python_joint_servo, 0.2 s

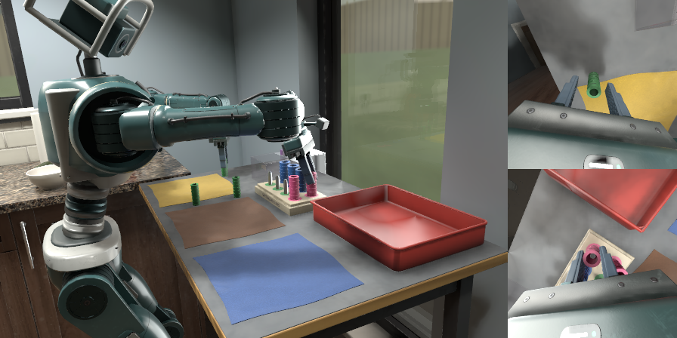R joints 92 30 -93 93 -106 93 -72, 528 -154 82, 22 -22 -95, -71 -71 0, 27. L joints 84 61 -88 111 85 -88 25, 426 273 50, 1 0 -100, -43 -90 -1, 51. Torso joints 416. Base. Camera -12 -1052 406, 37 89 -27, 91 -40 -6
right.servo_j([1.597, 0.519, -1.625, 1.621, -1.849, 1.631, -1.256])
right.gripper.move(0.027)
left.servo_j([1.466, 1.067, -1.535, 1.946, 1.492, -1.530, 0.436])
left.gripper.move(0.051)
torso.move(0.416)
base.move(0.000, 0.000, 0.000)

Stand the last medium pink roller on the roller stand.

right.servo_j([1.595, 0.518, -1.627, 1.619, -1.851, 1.629, -1.256])
right.gripper.move(0.024)
left.servo_j([1.466, 1.066, -1.535, 1.945, 1.492, -1.530, 0.435])
